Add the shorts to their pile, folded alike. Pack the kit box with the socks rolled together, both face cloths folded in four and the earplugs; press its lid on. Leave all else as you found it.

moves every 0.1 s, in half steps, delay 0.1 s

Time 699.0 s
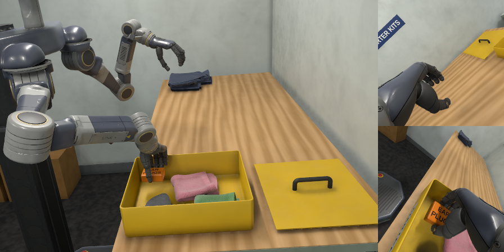C522 R458640501500600500507500600046t515515625i520577625m504577625r487576622l473591609e409566421 L478575613533594491409534525046t515484624i521423626m504422626r487422621l472420609e412605646

R498508500
hold
Rt499507499i500495500
hold
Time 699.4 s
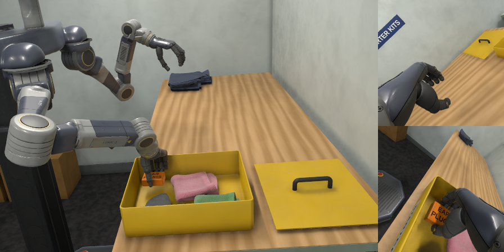C522 R458643501500600500507500600046t515515625i520577625m504577625r487576622l473591609e409568421 L478576613533594491409534525046t515484624i521423626m504422626r487422621l472420609e412605646

R498506500
R498512500
R498516500
R500518500
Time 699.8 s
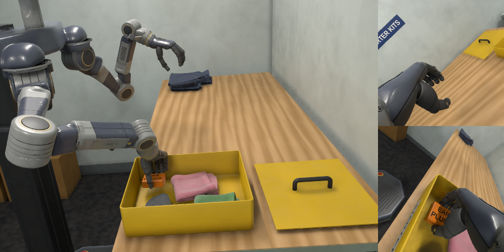C522 R458645501500600500507500600046t514515625i520576626m504577625r487576622l473591609e409569421 L478576613533594491409534525046t515484624i521423626m504422626r487422621l472420609e412605646

R498518500
R498520500
R498520500
R498518500
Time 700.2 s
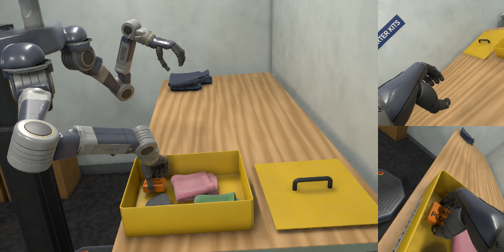C522 R458649501500600500507500600046t514515625i520576626m504577625r487576622l473591609e410572422 L478576613533594491409534525046t515484624i521423626m504422626r487422621l472420609e412605646

R498516500
R498514500e502506502
R498508500e504502502
Re502500500
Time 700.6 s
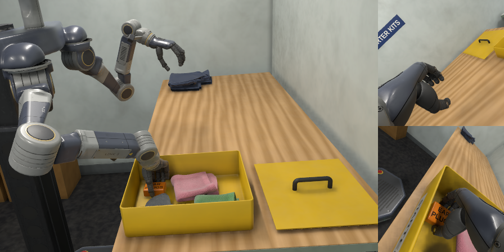C522 R458653501500600500507500600046t514515624i520576626m504577625r487576622l473591609e410574423 L478575613533594491409534525046t515484624i521423626m504422626r487422621l472420609e412605646

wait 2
Rt500506499i500497499r500499500
Rt500502500i500499500m500499500
Rt500499500i500501500m500501500r500501500l500501500
Rt500498500i500502500m500502500r500502500l500502499
Rt500497500i500503500m500504500r500504500l500503499
Rt500496500i500504500m500505500r500505500l500505498
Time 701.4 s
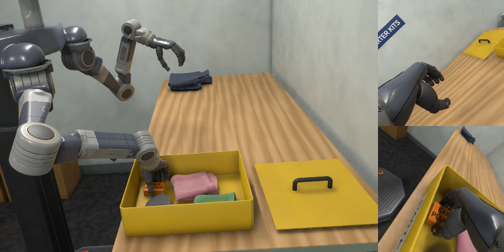C522 R458653501500600500507500600049t514513624i521577626m504578625r487577622l473591609e410574423 L478576613533594491409534525046t515484624i521423626m504422626r487422621l472420609e412606646

Rt500495500i500509500m500507500r500508500l499506498
Rt501497500i500507500l500503499
Rt501498500l500499500
Rl500496502
